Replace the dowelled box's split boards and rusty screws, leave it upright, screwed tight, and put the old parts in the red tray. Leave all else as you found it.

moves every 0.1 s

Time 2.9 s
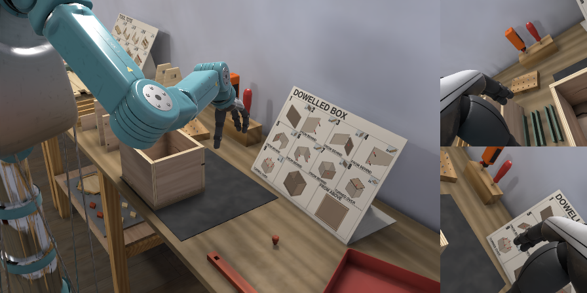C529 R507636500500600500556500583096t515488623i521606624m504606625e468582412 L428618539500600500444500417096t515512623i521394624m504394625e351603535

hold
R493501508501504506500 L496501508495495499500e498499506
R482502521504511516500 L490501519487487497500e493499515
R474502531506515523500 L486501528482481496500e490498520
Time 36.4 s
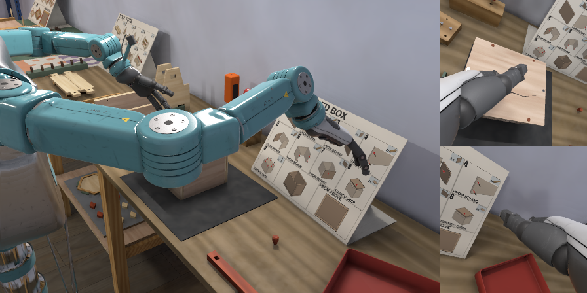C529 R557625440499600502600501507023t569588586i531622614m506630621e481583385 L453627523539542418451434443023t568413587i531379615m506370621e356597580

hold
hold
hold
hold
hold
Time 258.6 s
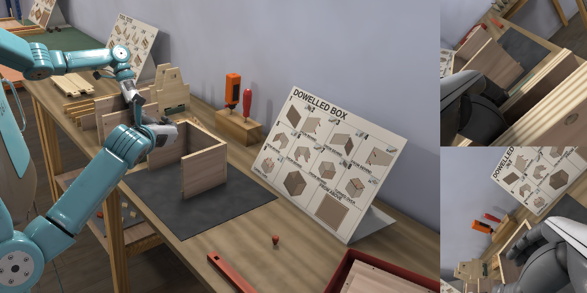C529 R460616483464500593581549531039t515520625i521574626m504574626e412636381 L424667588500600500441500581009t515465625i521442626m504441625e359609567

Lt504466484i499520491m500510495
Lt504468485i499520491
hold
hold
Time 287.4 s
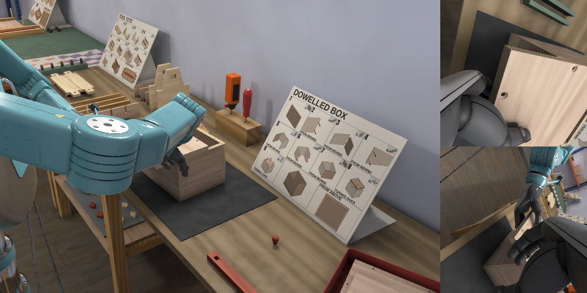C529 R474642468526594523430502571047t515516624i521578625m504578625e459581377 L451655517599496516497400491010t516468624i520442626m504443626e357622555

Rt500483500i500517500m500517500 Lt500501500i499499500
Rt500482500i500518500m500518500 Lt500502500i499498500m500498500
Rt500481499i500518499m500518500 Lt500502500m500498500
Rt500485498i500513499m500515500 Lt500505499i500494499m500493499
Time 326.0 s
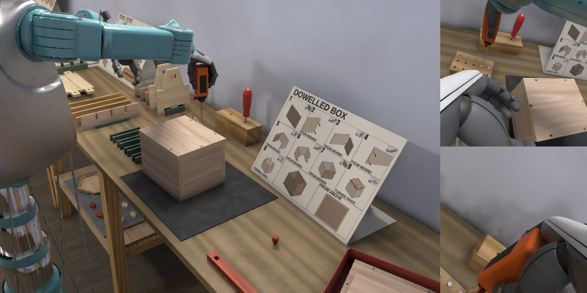C529 R485641607503600499588498547035t516520624i520572625m504570626e470582523 L430619563528552420435449444045t515484624i521423625m504423625e333611579

hold
hold
hold
R500500499502500501500
R500502499504500501500
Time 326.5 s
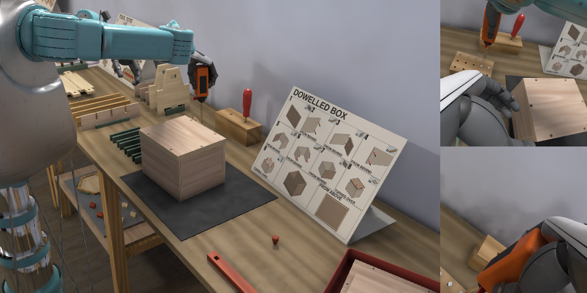C529 R485641607502600500588498547035t516520624i520572625m504570626e471583523 L430619563528552419435449444045t515484624i521423625m504423625e333611579

R500504499
R500504500i500484496m501478490
R500504500
R500504500
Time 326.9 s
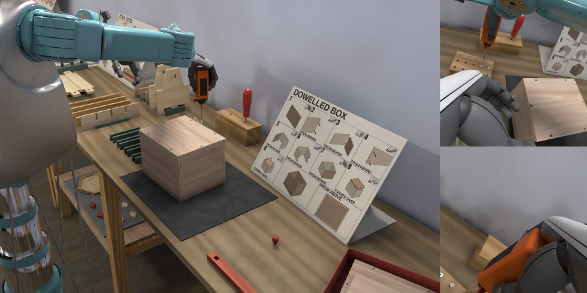C529 R485643607502600502588497547035t516520624i520572625m504570626e471584521 L430619563528552419435449444045t515484624i521423625m504423625e333611579

R500502501
R499501501
R498500500
R499500498
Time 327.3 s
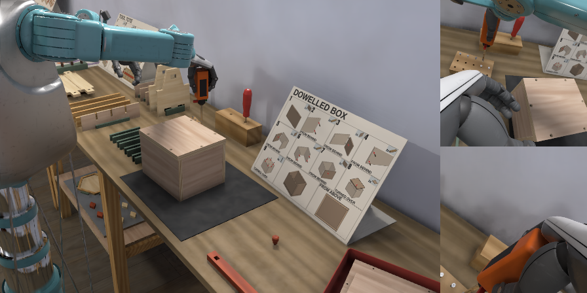C529 R485644607502600503588497547035t516520624i520572625m504569626e471585522 L430619563528552420435449444045t515484624i521423625m504423625e333611579

R501500497
R502500498
R501501500
R500501501
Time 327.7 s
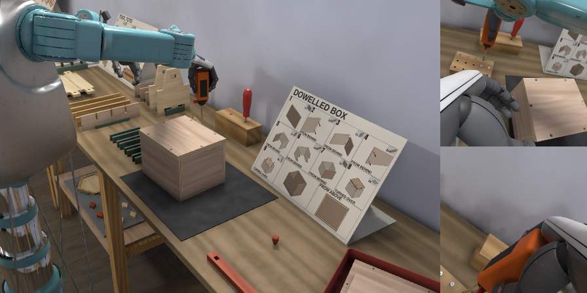C529 R485644607502600503588497547035t516520624i520572625m504569626e471585521 L430619563528552420435449444045t515484624i521423625m504423625e333611579

R499502501
R499503501
hold
hold
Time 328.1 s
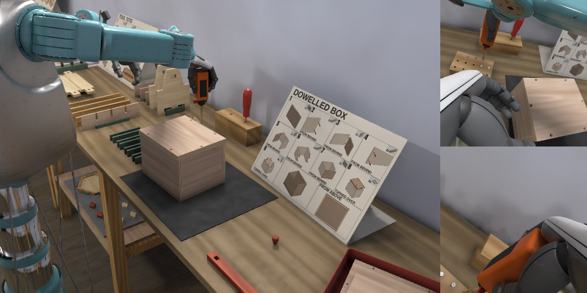C529 R485644607502600503588497547035t516520624i520572625m504569626e471585522 L430619563528552420435449444045t515484624i521423625m504423625e333611579

R500498499
R500493499
R500488500
R500484500t500537486
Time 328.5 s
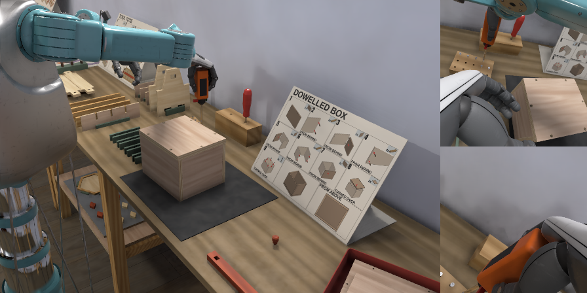C529 R485642607502600502588497547035t516520624i520572625m504569626e471584521 L430619563528552419435448444045t515484624i521423625m504423625e333611579

R500479500
R500475500
R500482500
R500493500
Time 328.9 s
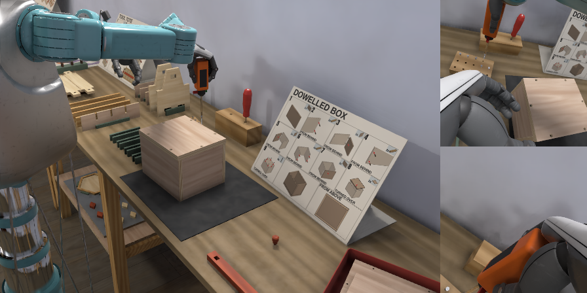C529 R485635607502600502588497547035t515520624i520572625m504570626e472581521 L430619563528552419435449444045t515484624i521423625m504423625e333611579

R500498500
hold
hold
R500492491500492501500 L505502495506503497500t500502500i500497500m500498500
R501486481500485501500e521490471 L511505491512506493500
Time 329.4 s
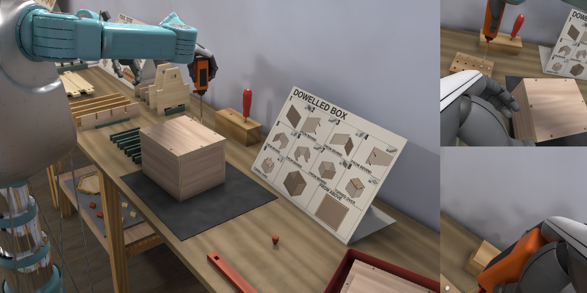C529 R484633606502600502586498551035t515520624i520572625m504570626e474580519 L431620563527554421433451444046t515484624i521423625m504423625e334611579

R502483474500482500500e524488464 L514505488515508492500
R501483474500481500500 L513506488515508492500e504497501
R501483475500481500500 L513506489514507492500e502494504
R501482476500481500500 L512506490514507492500e502494503
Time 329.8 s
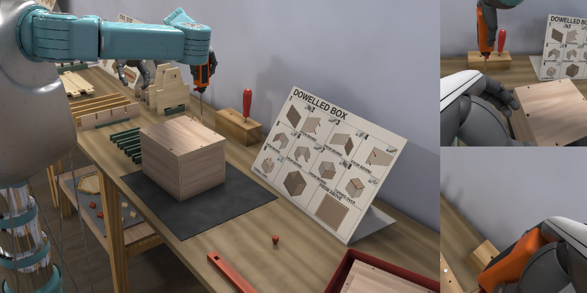C529 R485627595501600503569497572035t515520624i520572625m504570626e483576504 L436622558526567431422472444050t515485624i521421625m504421625e336610578

R501483475500481501500 L512506489515508492500e503494503
R501483475500481501500 L513506488515508491500e503492504
R501483476500481500500 L513506489514507491500e504490505
R501483477500481500500 L512507489514507492500e505489505
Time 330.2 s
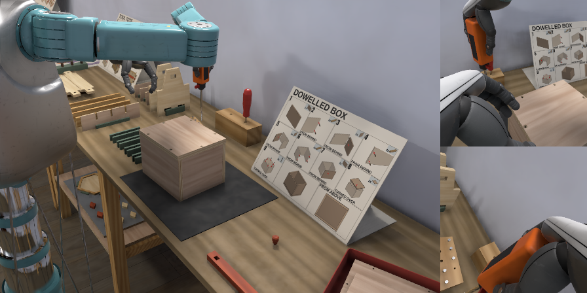C529 R486620585500600503547497588035t514520624i520572625m504570626e487572489 L442625554528577443414494449050t515485624i521421625m504421625e337606580

R501484476500481501500 L512507489514508492500e506489505
R501483475500481501500 L513506488514508492500e507489503
R501483475500481501500 L512507488514507492500e508490502
R501483476500481500500 L512507488515507492500e508494498
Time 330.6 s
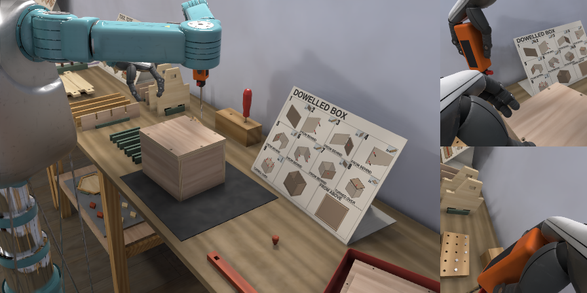C529 R486613575499600504521497598035t514520624i520571625m504570626e489569477 L447629550532584457409513460050t515485624i521421625m504421625e340602581

R501484476499481500500 L512507489515508492500
R501483476499481500500 L512507488514508492500
R501483476500482501500 L512507489514507492500
R501484476500482501500 L512507489514507492500
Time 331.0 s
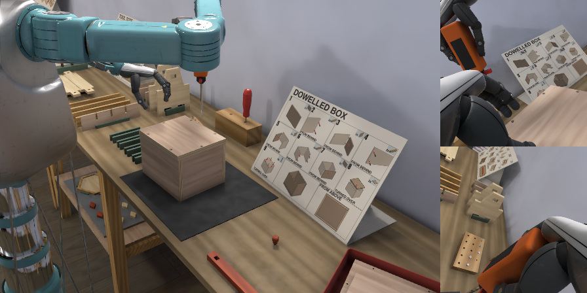C529 R486607564498600503493497600035t514520624i520571625m504570626e488567468 L453632545538588471408531475050t515485624i521421625m504421625e344602578

R501485476500481500500 L512507488515508492500
R502487475499481500500t503537487i500485497 L511508488515508491500
R502489476499481500500 L511508488514508491500
R501491476500481501500 L512510489514507492500
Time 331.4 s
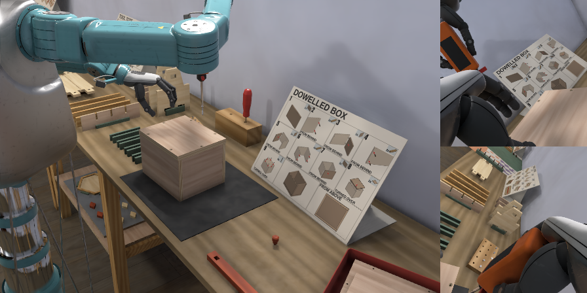C529 R487601554498600503467497594035t515520624i520571625m504569626e487566462 L458635541546587485411546494050t515485624i521421625m504421625e347605574

R501494476500481501500 L511518490513507493500
R501497476500481500500 L509527491511506494500
R501498476499481500500i500485496m501477489 L505523495506503496500
R500498476499481500500 L501513498
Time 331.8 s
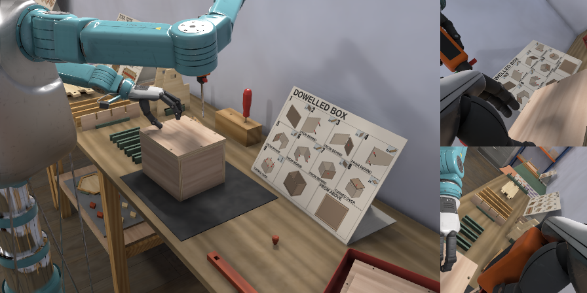C529 R487600544496600502442496581035t515520624i521571625m504569626e487566458 L462644538553585495415553508050t515485624i521421625m504421625e349609568

R500498476500481500500 L500508501
R501499476500481500500 L499508501
R502500476499482500500 L500508501
R502500476499481500500 Lt500504501
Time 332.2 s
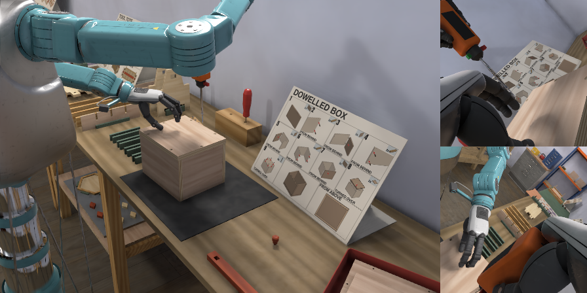C529 R487599534496600501422496562035t515520624i521571625m504569626e486565456 L462645538553585494416553508046t515481623i521421625m504421625e348610567

R502500476500481500500 Lt501506502
R502500476500481500500 Lt501508502
R502500476499482500500
R502501476499482500500 Lt501510501
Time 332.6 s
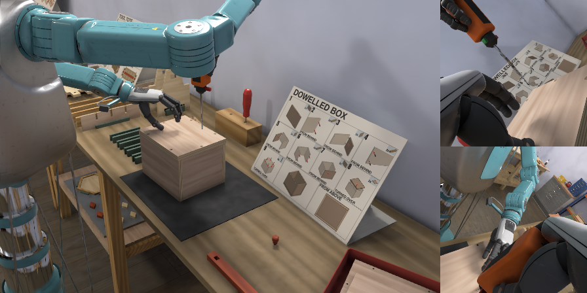C529 R487599523496600501408496539035t515520624i521571625m504569626e486565454 L462645538553585494416553508045t515481624i521421625m504421625e348610567

R502505476499481500500 Lt501511501
R502508478499482501500 Lt501512501
R501509486500489501500 Lt501513501
R501508495500496500500 Lt501513500
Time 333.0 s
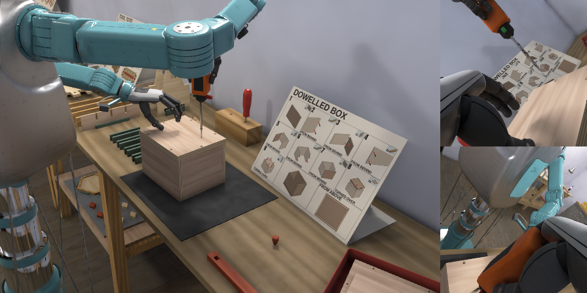C529 R488602515495600500401495517035t515520624i521571625m504569626e485565453 L462645538553585494416553509046t515482625i521421625m504421625e349610568

R501506500 Lt501514500
R501503501 Lt501514500
R500501500 Lt501515500
Lt501515500
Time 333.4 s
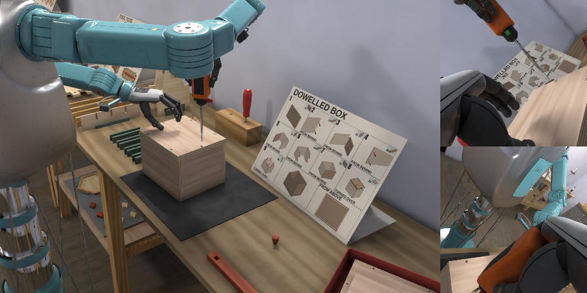C529 R488604515496600499401496516035t515520624i521571625m504569626e485565452 L462645538553585494416553509047t515482624i521421625m504421625e349610567

Lt501516500
hold
Lt502517500
R501499501498500500500
R501499501496500500500 Lt502518500
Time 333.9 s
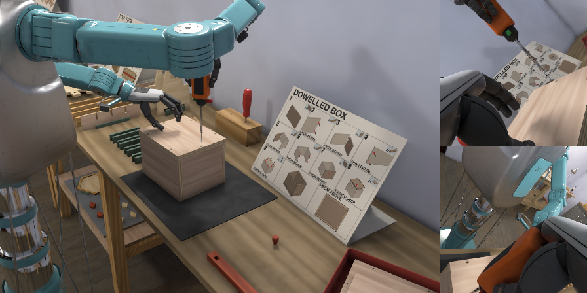C529 R488604515496600497401496516035t515520624i521571625m504569626e485565453 L462645538553585494416553509048t515483624i521421625m504421625e349610567

R501500501496500500500
Lt502518500
R500501500 Lt501519500
hold
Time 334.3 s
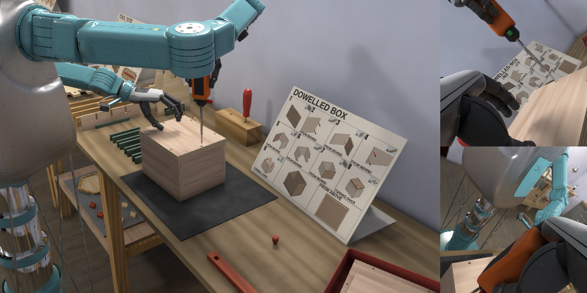C529 R488605515496600495401497516035t515520624i521571625m504569626e486566454 L462645538553584494416554509048t515484624i521421625m504421625e349610567

hold
Lt502519500
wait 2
R501501500499500500500 Lt502520499
R500503500
R500506500
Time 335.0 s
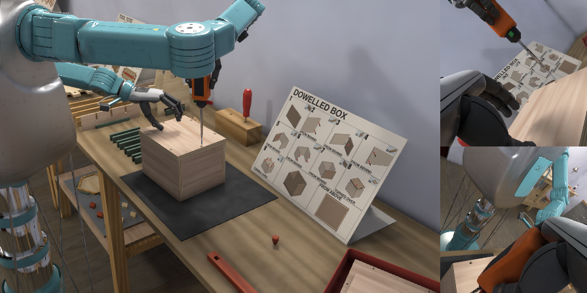C529 R488606514496600494401497516035t515520624i521571625m504569626e486566454 L462644538553584494416554509049t515485624i521421625m504421625e349610567

R500508500 Lt501520499
R501510500
R501511500
R500511500 Lt501519499
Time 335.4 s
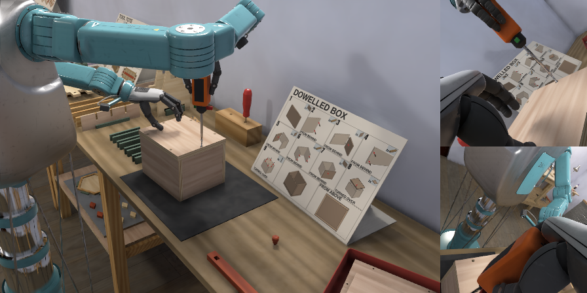C529 R488610514496600494401497516035t515520624i521571625m504569626e486566454 L462644538553584494416554509050t515485624i521421625m504421625e349610567

R500510500
R500506500 Lt501518499
hold
Lt501518499
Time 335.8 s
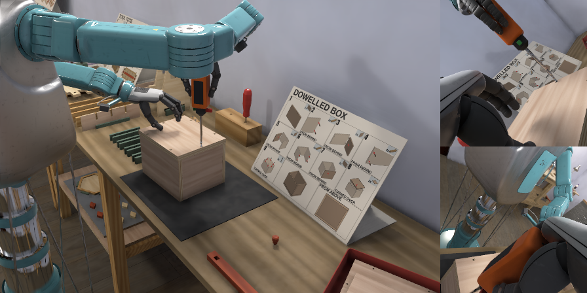C529 R487611514496600494401497516035t515520624i521571625m504569625e485566454 L462644538553584494416554509049t515485624i521421625m504421625e349610567

Lt501517499
hold
R501505500t503538486 Lt501516499
R501506500 Lt502515499
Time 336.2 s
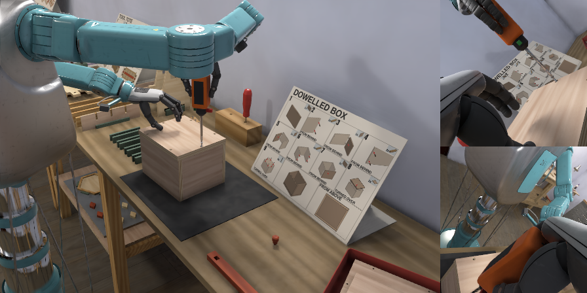C529 R487612515496600494401497516035t515520624i521571625m504569625e485566454 L462645538553584494416554509049t515485623i521421625m504421625e349610567

R501508500 Lt502513499
R501511500 Lt502512499
R501513499 Lt502511500
R502515499499500500500t504538487i499481494m501483495 Lt502510500
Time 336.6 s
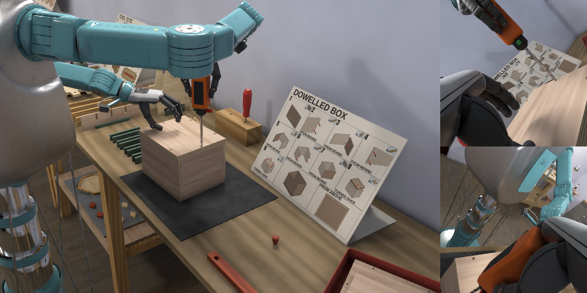C529 R487612515496600495401497516035t515520624i521571625m504569625e485567454 L462645538553584495416554508049t516485622i521421625m504421625e349610567

R502515499 Lt502510500
R502516499
R502516498 Lt501510500
R502516498
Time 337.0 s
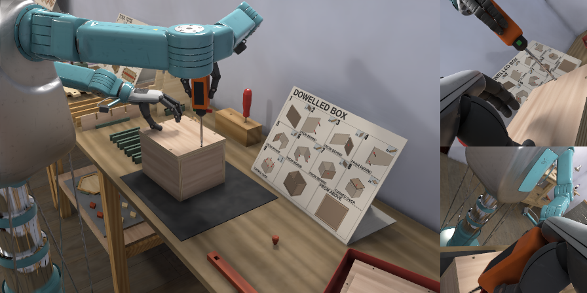C529 R487613515497600495401497516035t514520624i520571625m505570626e485567454 L462645538553584495416554508048t516484621i521421625m504421625e348611567

R502517498
Lt501509501
R503517498
hold
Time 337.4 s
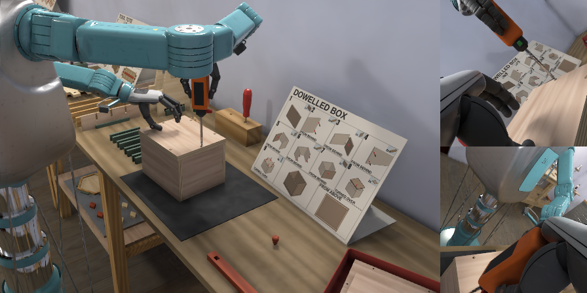C529 R487613515497600495401497516035t512520624i520570625m505570626e485567454 L462646538553584495416554508048t516484621i521421625m504421625e348611567

R503517498 Lt501508501
R502517497
R502517497 Lt501508501
R503517498 Lt501507501
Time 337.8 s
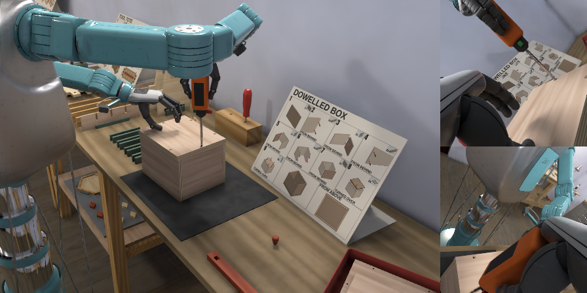C529 R487614515497600495401497515035t511520623i520570624m505571626e485567454 L462646538553584495416554508047t516483621i521421625m504421625e348611567

R503517498
R503517498 Lt501507501
R503517498 Lt501506501
R503518498
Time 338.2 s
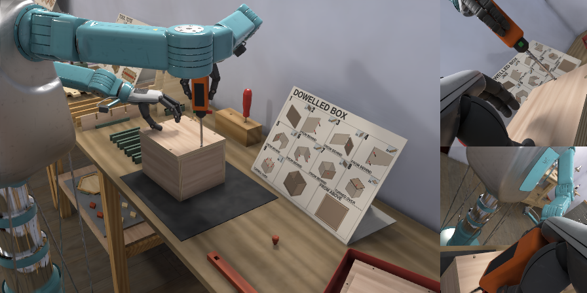C529 R487614515496600495401497515035t510520623i520570624m505571626e485567454 L462646538553584495416554508047t516483621i521421625m504421625e348611567

Lt501505501
Lt500505501
R503517497 Lt500506502
R503518497
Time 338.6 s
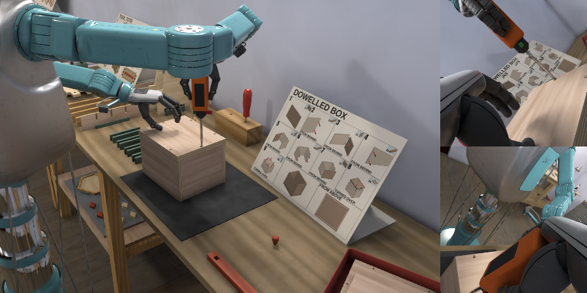C529 R487614515496600496401497515035t509521623i521570624m505571626e485567454 L462646538553584494416554508046t516482621i521421625m504421625e348611567

hold
R503518498 Lt500507502
hold
Lt499508502
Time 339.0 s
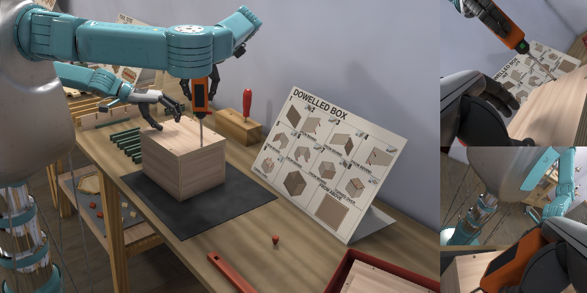C529 R487615515496600496401497515035t508521623i521570624m505571626e485567454 L461645538553584494416554508046t516481623i521421625m504421625e348610567

R504518497 Lt499509501
Lt499510501
R503518498
R503518498 Lt499511501
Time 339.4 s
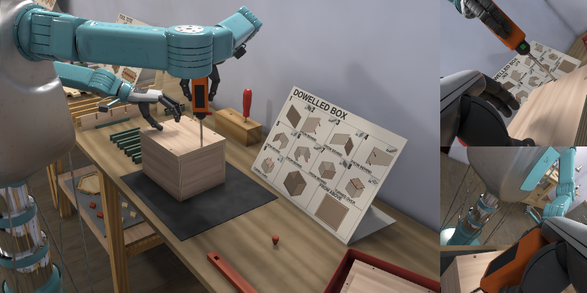C529 R487615515496600496401497515035t508521623i521570624m505572626e485567454 L462645538553584494416554508046t516481623i521421625m504421625e348610567

hold
Lt499512501
Lt499513501
R504517498
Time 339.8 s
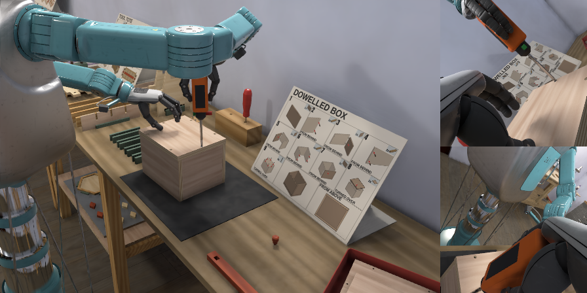C529 R486616515496600495401497514034t503522622i521570624m506573626e485567454 L462645537553584494416554508046t515482624i521421625m504421625e349610567

Rt515535489i499483495 Lt499513501
R505517499 Lt499514501
R504518499
Lt499515501
